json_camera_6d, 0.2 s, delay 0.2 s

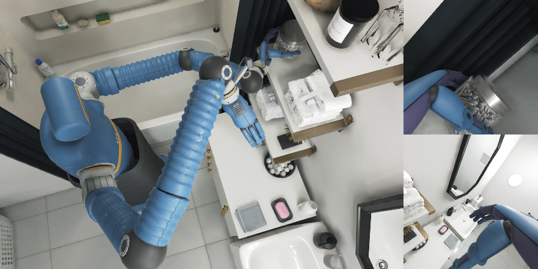R 147 -40 907, 24 23 94, 49 81 -32, 116, tips 15 -27 139, 23 111 143, 6 111 143, -10 111 138. L 347 -366 1117, 93 -36 8, 37 86 -35, 103, tips 13 16 142, 24 -102 142, 7 -104 142, -10 -104 137. Camera 2419, -2 -34 -94
{"right": {"position": [0.147, -0.040, 0.907], "rotation": [0.838, -0.539, -0.082, 0.490, 0.811, -0.319], "gripper": 0.116, "thumb": [0.015, -0.027, 0.139], "index": [0.023, 0.111, 0.143], "middle": [0.006, 0.111, 0.143], "ring": [-0.010, 0.111, 0.138]}, "left": {"position": [0.347, -0.366, 1.117], "rotation": [-0.056, -0.359, -0.932, 0.367, 0.861, -0.353], "gripper": 0.103, "thumb": [0.013, 0.016, 0.142], "index": [0.024, -0.102, 0.142], "middle": [0.007, -0.104, 0.142], "ring": [-0.010, -0.104, 0.137]}}

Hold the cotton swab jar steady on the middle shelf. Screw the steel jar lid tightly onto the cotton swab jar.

{"right": {"position": [0.149, -0.042, 0.907], "rotation": [0.839, -0.539, -0.081, 0.490, 0.811, -0.319], "gripper": 0.116, "thumb": [0.015, -0.027, 0.139], "index": [0.023, 0.111, 0.143], "middle": [0.006, 0.111, 0.142], "ring": [-0.010, 0.111, 0.138]}, "left": {"position": [0.348, -0.366, 1.120], "rotation": [-0.056, -0.369, -0.928, 0.366, 0.857, -0.362], "gripper": 0.089, "thumb": [0.014, -0.004, 0.145], "index": [0.023, -0.089, 0.143], "middle": [0.006, -0.097, 0.142], "ring": [-0.010, -0.101, 0.137]}}
